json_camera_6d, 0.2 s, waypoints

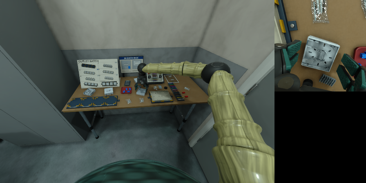R 43 -22 928, -1 76 65, -96 -20 22, 96. Base. Camera 1435, 0 -76 -65
{"arm": {"position": [0.043, -0.022, 0.928], "rotation": [-0.296, 0.616, -0.730, -0.955, -0.196, 0.221], "gripper": 0.096}, "base": [0.000, 0.000, 0.000]}

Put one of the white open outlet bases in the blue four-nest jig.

{"arm": {"position": [0.043, -0.009, 0.950], "rotation": [-0.308, 0.609, -0.731, -0.951, -0.199, 0.235], "gripper": 0.096}, "base": [0.000, 0.000, 0.000]}
